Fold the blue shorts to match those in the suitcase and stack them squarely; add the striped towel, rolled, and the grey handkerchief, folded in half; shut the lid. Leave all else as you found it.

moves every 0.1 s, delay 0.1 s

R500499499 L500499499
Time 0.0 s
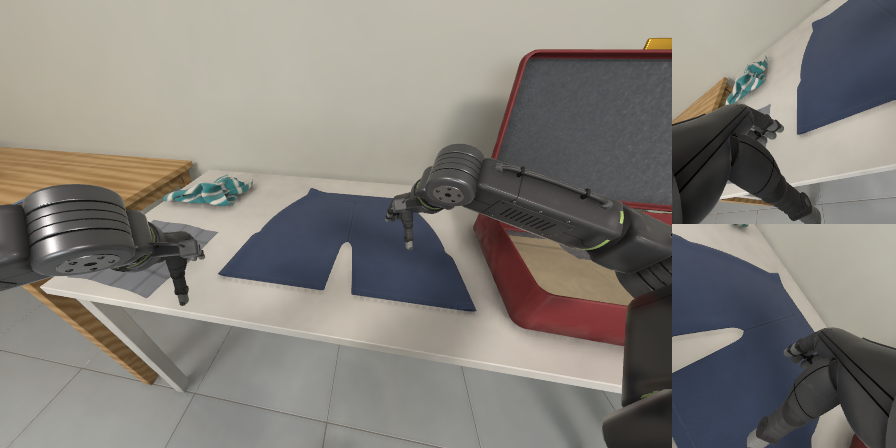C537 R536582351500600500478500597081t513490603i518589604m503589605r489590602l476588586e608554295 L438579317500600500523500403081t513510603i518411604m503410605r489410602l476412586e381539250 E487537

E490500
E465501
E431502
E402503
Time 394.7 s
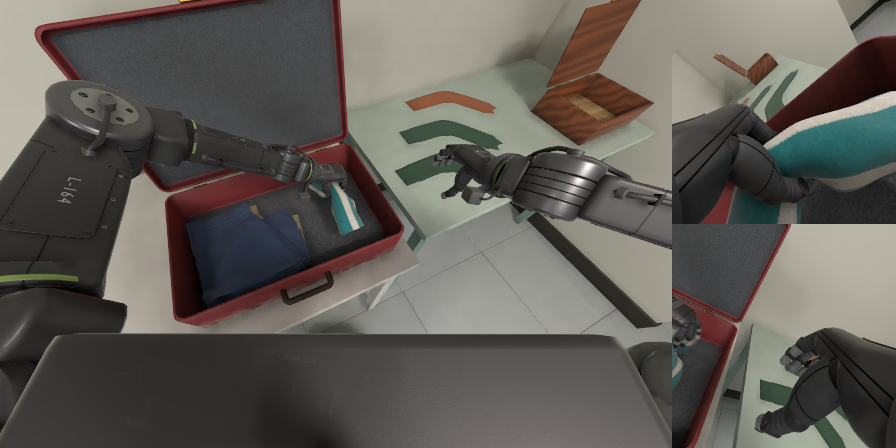C560 R555591329481595525491473596058t512504605i517574605m503574605r490574602l477574592e629552254 L504635353524597505411524462015t518489604i518461605m503463605r489461602l477431592e426551310 E500560

L500516500501500499500
L501516500501500499500
L502515500500500498500
L505514501
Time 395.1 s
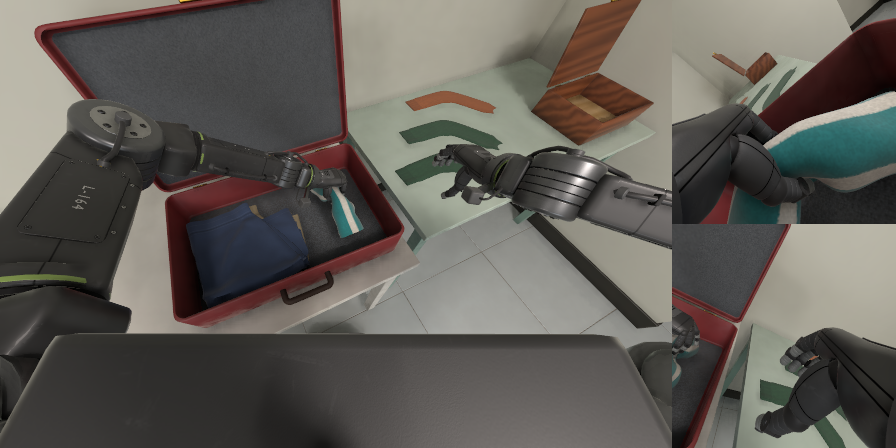C560 R555591329481595525491473596058t512504605i517574605m503574605r490574602l477574592e629552254 L504641353525597505411525462015t518489604i518461605m503463605r489461602l477431592e427556309 E500560

L507515502500501498500
L508514503
L509513503
L509513504500501499500
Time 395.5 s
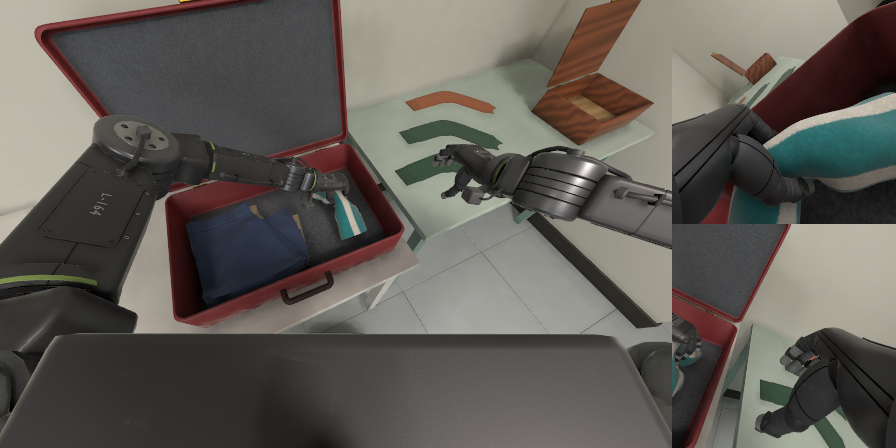C560 R555591329481595525491473596058t512504605i517574605m503574605r490574602l477574592e629552254 L507646354527596504411527462015t518489604i518460605m503463605r489461602l477431592e429562309 E500560

L510512504499501499500
L511511505
L512510505498500500500
L512510505498500500500
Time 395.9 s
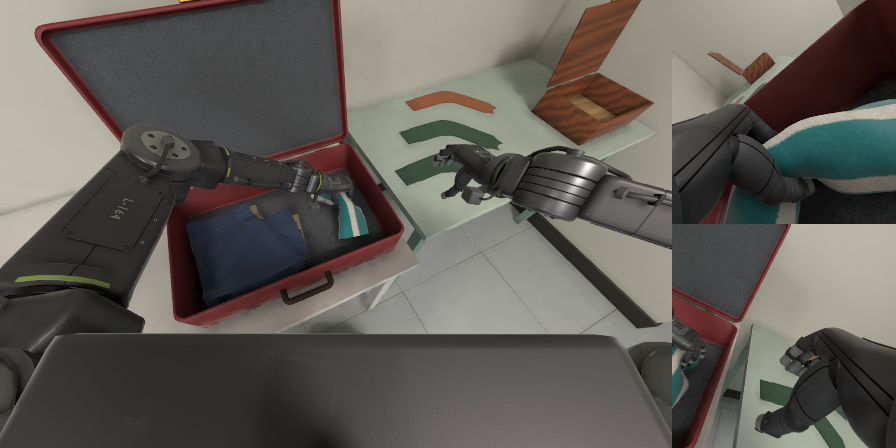C560 R555591329481595525491473596058t512504605i517574605m503574605r490574602l477574592e629552254 L510650356528596503411527463015t518489604i518460605m503463605r490461602l477431592e435566310 E500560

L511511505498500500500
L510512504497501502500
L509512504497501503500e525510499
L506511501496501505500e524506500
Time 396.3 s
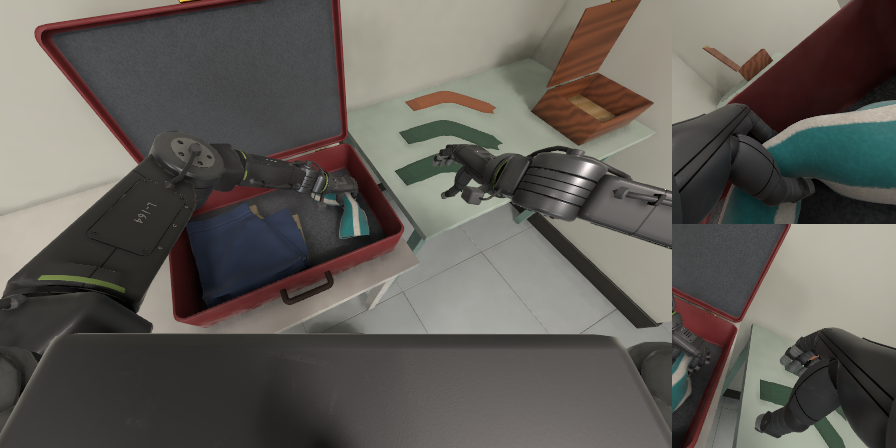C560 R555591329481595525491473596058t512504605i517574605m503574605r490574602l477574592e629552254 L514654358527596500411525462015t518489604i518460605m503463605r490461602l477431592e442569310 E500560

L502509500496500507500e520502500
L497507499497500508500e515498501
L495506498497500507500
L495505498
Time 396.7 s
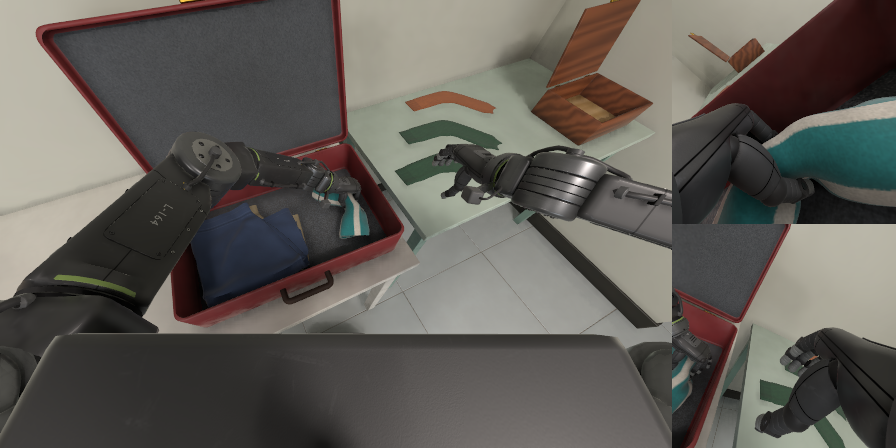C560 R555591329481595525491473596058t512504605i517574605m503574605r490574602l477574592e629552254 L515656358520598495409517461015t518489604i518461605m503463605r490461602l477431592e448569311 E500560

hold
hold
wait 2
L496500499
L495497498
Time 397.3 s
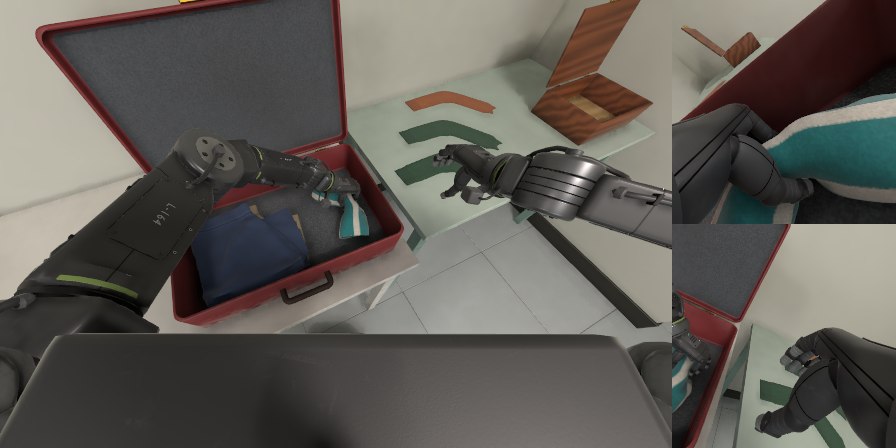C560 R554591329481595525491473596058t512504605i517574605m503574605r490574602l477574592e628552254 L514656358518598494409514461015t517489604i518461605m503462605r490461602l477431592e449568311 E500560

L493495497
L491494496e487495501
L489494495500500501500e486495501
L488495494e486494500
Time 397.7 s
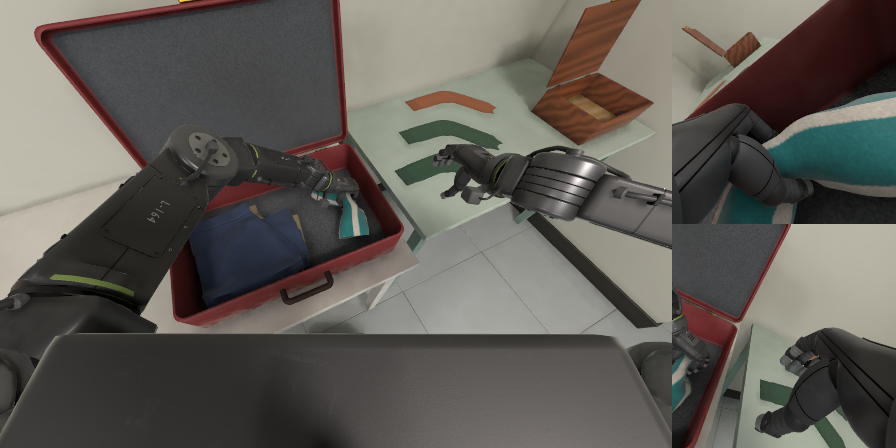C560 R554591329481595525491473596058t512504605i517574605m503574605r490574602l477574592e629552254 L513655357517598494409514461015t517489604i518460605m503462605r490461602l477431592e447566311 E500560

L487497493500499502500e488495501
L487498493499499502500e488496500
L486499493499499502500
L486499493499499502500
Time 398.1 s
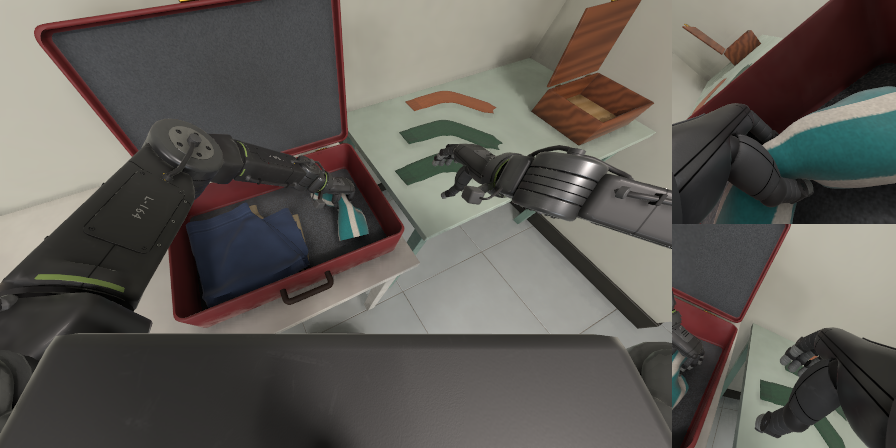C560 R555591329481595525491473596058t512504605i517574605m503574605r490574602l477574592e629552254 L509654355516599494409512460015t517489604i518461605m503462605r490461602l477431592e442564311 E500560

L486501493499499502500
L487502494499499502500
L488503494499499502500
L490503494499499502500
